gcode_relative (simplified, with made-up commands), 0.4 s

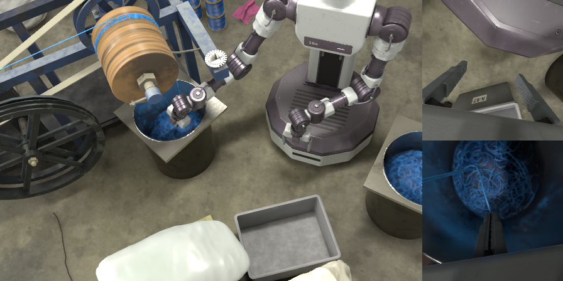R 402 -602 332, -4 -32 -95, 41 86 -30, 1. L 305 -46 275, 0 0 -100, 0 100 0, 104. Camera 1319 151 2149, -42 -27 -87, -36 93 -11

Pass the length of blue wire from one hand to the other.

T1 G91 G1 X4.2 Y0.2 Z10.4 A-3.6 B-2.9 C0.1 S0.0
T2 G91 G1 X14.3 Y-4.7 Z14.3 A-1.3 B-3.4 C-0.5 S104.0
